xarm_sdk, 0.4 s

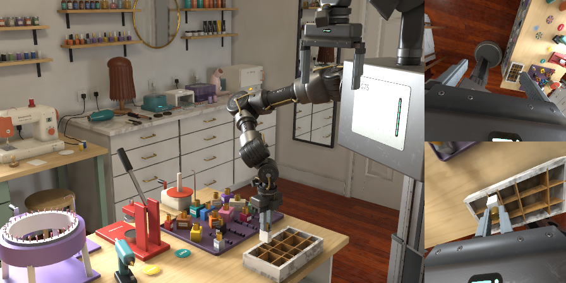R 298 -322 136, 0 -1 -100, -95 -31 0, 17. L 401 150 724, 0 0 -100, 45 -89 0, 110. Base. Camera 981 989 881, -33 -90 -28, -94 35 -1
right.set_servo_cartesian([297.7, -322.2, 135.7, 179.8, -0.3, -72.1])
right.set_gripper_position(129)
left.set_servo_cartesian([400.8, 149.9, 723.9, -179.8, 0.1, 27.0])
left.set_gripper_position(850)
base.move(0.0, 0.0, 0.0)

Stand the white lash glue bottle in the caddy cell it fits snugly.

right.set_servo_cartesian([297.7, -322.3, 126.9, 180.0, -0.2, -72.1])
right.set_gripper_position(2)
left.set_servo_cartesian([400.3, 149.3, 724.1, -179.8, 0.1, 27.0])
base.move(0.1, 0.0, 0.0)
